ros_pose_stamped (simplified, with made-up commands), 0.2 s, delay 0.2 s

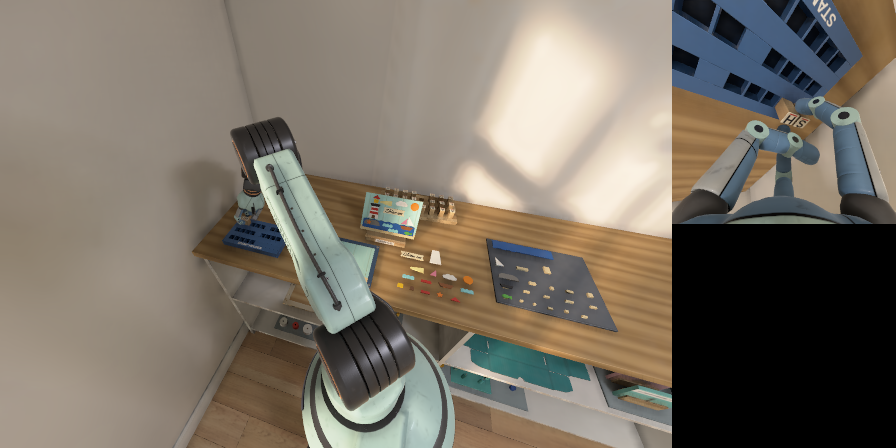R 511 -425 54, 33 4 -94, 94 11 34, 35, tips 0 29 102, 21 12 147, -21 12 147. Base. Head -73 46. Camera -8 133 728, 20 -67 -72, -96 -28 0
pose: {position: {x: 0.5111, y: -0.4251, z: 0.0542}, orientation: {x: 0.655, y: 0.736, z: 0.129, w: 0.112}}
gripper: {position: 0.0349}
thumb: {thumb_x: 0.0000, thumb_y: 0.0285, thumb_z: 0.1024}
index: {index_x: 0.0207, index_y: 0.0117, index_z: 0.1469}
middle: {middle_x: -0.0211, middle_y: 0.0117, middle_z: 0.1468}
base: {forward: 0.0000, left: 0.0000, turn_left: 0.000}
head: {pan: -1.283, tilt: 0.801}

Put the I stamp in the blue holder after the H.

pose: {position: {x: 0.5111, y: -0.4251, z: 0.0602}, orientation: {x: 0.655, y: 0.736, z: 0.129, w: 0.112}}
gripper: {position: 0.0354}
thumb: {thumb_x: 0.0000, thumb_y: 0.0284, thumb_z: 0.1017}
index: {index_x: 0.0209, index_y: 0.0120, index_z: 0.1467}
middle: {middle_x: -0.0214, middle_y: 0.0120, middle_z: 0.1466}
base: {forward: -0.0001, left: 0.0000, turn_left: 0.000}
head: {pan: -1.281, tilt: 0.800}
